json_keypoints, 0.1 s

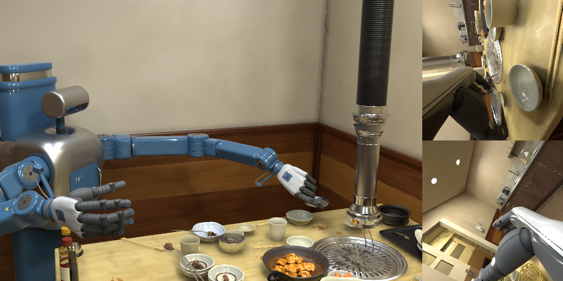R 795 -555 1119, 74 64 18, 66 -75 -1, 136, tips 21 -16 175, 30 148 177, 6 149 178, -18 150 173, -40 147 146. L 1085 415 819, 66 48 -58, -59 81 -1, 69, tips 22 -6 177, 21 -128 178, 9 -64 90, -14 -60 80, -31 -59 72. Camera 1516 -1499 1568, -42 87 -25, 90 44 1
{"right": {"points": [705.8, -632.4, 1097.6, 743.7, -496.1, 1119.9, 846.2, -614.1, 1118.9], "thumb": [21.3, -15.5, 175.3], "index": [29.9, 148.5, 177.0], "middle": [5.7, 149.2, 177.9], "ring": [-17.8, 149.7, 172.7], "little": [-39.9, 147.0, 145.9]}, "left": {"points": [1005.4, 357.4, 887.8, 1058.8, 450.8, 818.4, 1111.3, 378.8, 819.1], "thumb": [21.6, -5.6, 176.8], "index": [21.4, -128.3, 178.0], "middle": [9.1, -63.7, 89.7], "ring": [-14.1, -60.2, 79.6], "little": [-31.3, -59.4, 72.0]}}

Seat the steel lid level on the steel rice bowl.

{"right": {"points": [706.0, -632.2, 1097.6, 744.0, -496.0, 1119.9, 846.5, -614.1, 1118.8], "thumb": [21.2, -15.5, 175.3]}, "left": {"points": [975.3, 319.0, 903.7, 1037.9, 401.8, 833.1, 1077.6, 339.8, 834.0], "thumb": [22.1, -17.7, 177.1], "index": [21.8, -116.9, 178.5], "middle": [9.1, -63.8, 89.7], "ring": [-14.3, -60.6, 79.5], "little": [-30.5, -58.8, 72.0]}}
